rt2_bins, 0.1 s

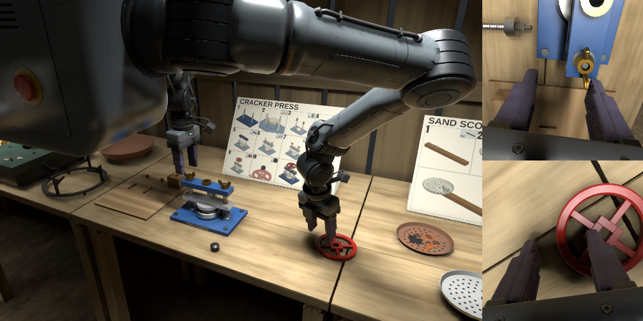R 404 -345 37, 23 -10 -97, -40 -92 0, 50. L 406 73 148, 0 0 -100, -99 10 0, 51. Base. Camera -368 -486 595, 82 40 -42, 43 -90 -2

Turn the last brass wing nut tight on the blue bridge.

0 128 128 128 128 128 128 120 135 126 128 127 128 136 118 128 128 128
